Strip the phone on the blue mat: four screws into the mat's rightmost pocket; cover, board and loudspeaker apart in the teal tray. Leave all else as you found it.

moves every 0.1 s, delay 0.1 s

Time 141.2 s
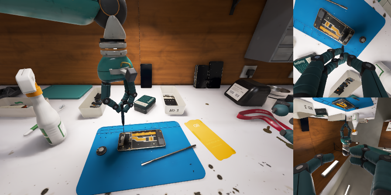C528 R553528287413500549451500413033t500474630i512525631m488524631e620518186 L480544320500600501418500442000t500509645i512493647m488502644e413476288 E499529

hold
hold
L500497500
L500494500
L500495500
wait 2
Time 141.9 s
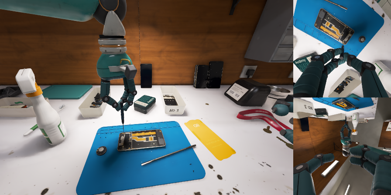C528 R553528287413500549451500413033t500474630i512525631m488524631e620518186 L480542320500600501418500442000t500509645i512493647m488502644e412475288 E499529

hold
L501501500
L501503500
L501504500
L500503500
L500502500
L500502500
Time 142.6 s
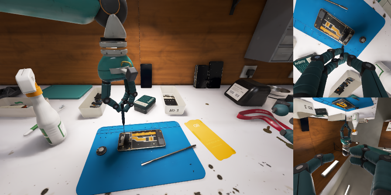C528 R553528287413500549451500413033t500474630i512525631m488524631e620518186 L480544320500600501418500442000t500509645i512493647m488502644e413476288 E499529

L500502500
L499502500
L500500500
hold
hold
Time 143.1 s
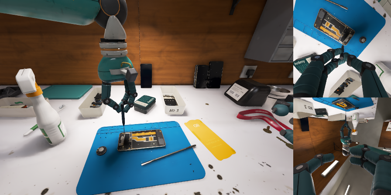C528 R553528287413500549451500413033t500474630i512525631m488524631e620518186 L480544320500600501418500442000t500509645i512493647m488502644e413476288 E499529

hold
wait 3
L499499500
hold
hold
hold
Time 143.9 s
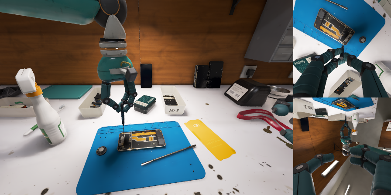C528 R553528287413500549451500413033t500474630i512525631m488524631e620518186 L480544320500600501418500442000t500509645i512493647m488502644e413476288 E499529

L500501500
L500502500
L500503500
L500503500
L500500500
hold
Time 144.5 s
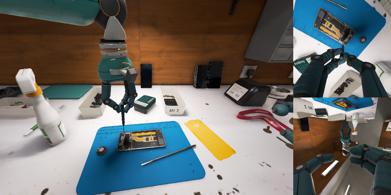C528 R553528287413500549451500413033t500474630i512525631m488524631e620518186 L480544320500600501418501442000t500509645i512493647m488502644e413476288 E499529

hold
hold
hold
hold
L499500500500494500500
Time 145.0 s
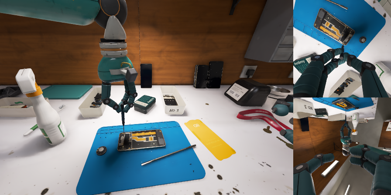C528 R553528287413500549451500413033t500474630i512525631m488524631e620518186 L480544320500600501418500442000t500509645i512493647m488502644e413476288 E499529

L499501500500481500500
L499501500500470500500
L499502500500465500500
L498502500500464500500
L498501500500465500500
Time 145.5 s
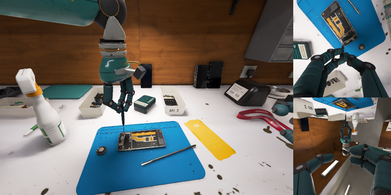C528 R553528287413500549451500413033t500474630i512525631m488524631e620518186 L480544320500600500452500412000t500509645i512493647m488502644e412477288 E499529

L497501500500465500500
L497501499500464499500
L497502498500464499500
L499501498500465500500
L499501498500465500500
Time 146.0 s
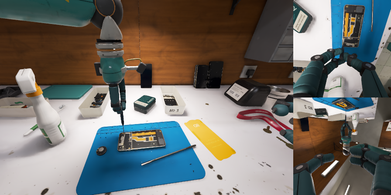C528 R553528287413500549451500413033t500474630i512525631m488524631e620518186 L478544320501600500517500401000t500509645i512493647m488502644e411479287 E499529

L500501498500465500500
L499501498500465500500
L500502498500465500500
L500501498500464500500
L500501497500464500500
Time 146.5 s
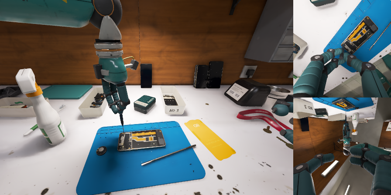C528 R553528287413500549451500413033t500474630i512525631m488524631e620518186 L478544319501600500574500433000t500509645i512493647m488502644e410480286 E499529

L500502497500465500500
L500501498500465500500
L501501498500465500500
L502501498500464500500
L502502498500464500500
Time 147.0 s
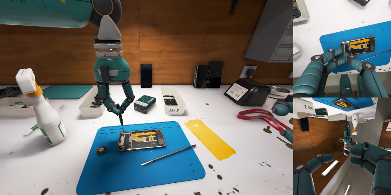C528 R553528287413500549451500413033t500474630i512525631m488524631e620518186 L478544318501600501600499493000t500509645i512493647m488502644e410482286 E499529

L501502498500465500500
L501501499500465500500
L502501499500465500500
L502501499500470500500
L501501499500483500500
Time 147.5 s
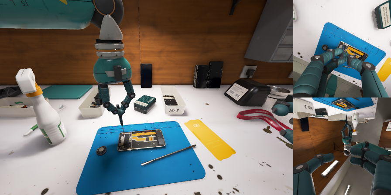C528 R553528287413500549451500413033t500474630i512525631m488524631e620518186 L479544317500600501583499555000t500509645i512493647m488502644e410485286 E499529

hold
hold
hold
L500501500500500500500
L501501500500494500500
L501501500500487500500
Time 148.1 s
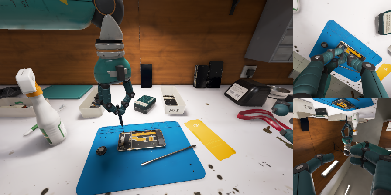C528 R553528287413500549451500413033t500474630i512525631m488524631e620518186 L479544317500600501577499563000t500509645i512493647m488502644e411485285 E499529

L501501500500483500500
L501501500500482500500
L502501500500482500500
L501501500500482500500
L501502500500482500500
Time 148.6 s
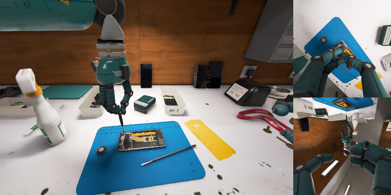C528 R553528287413500549451500413033t500474630i512525631m488524631e620518186 L480544317500600501555499583000t500509645i512493647m488502644e411487285 E499529

L501501500500482500500
L501501500500482500500
L501502501500482500500
L502501501500482500500
L502501500500482500500
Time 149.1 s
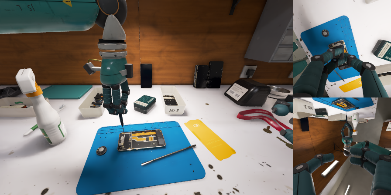C528 R553528287413500549451500413033t500474630i512525631m488524631e620518186 L481544317500600501524499597000t500509645i512493647m488502644e412488285 E499529

L500501500500482499500
L500501501500482499500
L501501501500482500500
L501501501500482500500
L501501501500481500500
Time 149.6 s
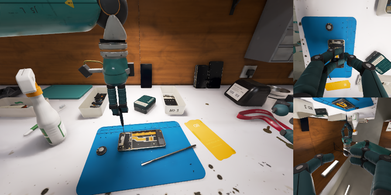C528 R553528287413500549451500413033t500474630i512525631m488524631e620518186 L481544318500600501490499599000t500509645i512493647m488502644e413490285 E499529

L501501501500481500500
L501502501500482500500
L500501501500482500500
L500501501500482500500
L500501501500482499500
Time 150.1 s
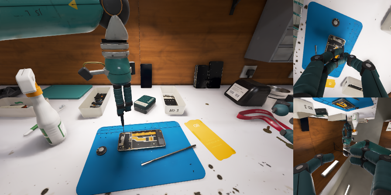C528 R553528287413500549451500413033t500474630i512525631m488524631e620518186 L481544318500600501456499590000t500509645i512493647m488502644e414491285 E499529

L500501501500482499500
L500501501500482500500
L501501501500482500500
L501501501500482500500
L500502501500482500500
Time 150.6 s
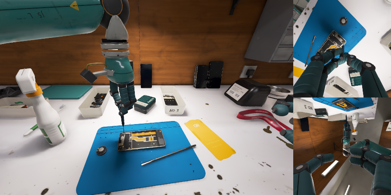C528 R553528287413500549451500413033t500474630i512525631m488524631e620518186 L482544319500600501428500570000t500509645i512493647m488502644e415493284 E499529

L500501501500482500500
L500501501500482500500
L500501502500482500500
L500501501500482500500
L500501501500482500500
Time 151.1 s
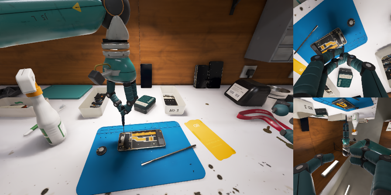C528 R553528287413500549451500413033t500474630i512525631m488524631e620518186 L482544319500600501409500542000t500509645i512493647m488502644e416495284 E499529

L500501501500482500500
L499501502500482499500
L499501501501482499500
L499501500501482500500
L499502500500482500500
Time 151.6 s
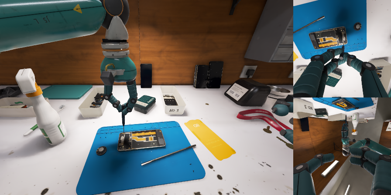C528 R553528287413500549451500413033t500474630i512525631m488524631e620518186 L482544320501600501400500508000t500509645i512493647m488502644e416497283 E499529

L499501501500483500500
L500501501500489500500
hold
L500501500
L500501500500500500500
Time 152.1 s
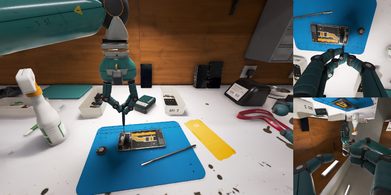C528 R553528287413500549451500413033t500474630i512525631m488524631e620518186 L481544320500600501401500485000t500509645i512493647m488502644e416498283 E499529

hold
hold
L500497500
L500493500
L500493500
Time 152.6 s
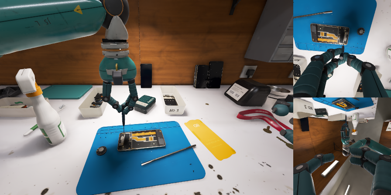C528 R553528287413500549451500413033t500474630i512525631m488524631e620518186 L481544320500600501401500484000t500509645i512493647m488502644e416498283 E499529

hold
hold
hold
L501500500500523500500t500487494i500517492
L501500498500546500500
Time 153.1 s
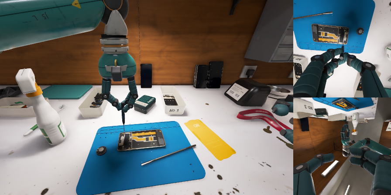C528 R553528287413500549451500413033t500474630i512525631m488524631e620518186 L481542320500600501401500489000t500509645i512493647m488502644e416497283 E499529

L501500498499555500500
L500500497499556500500
L500500497500556500500
L499500497500555500500
L499500497500555500500
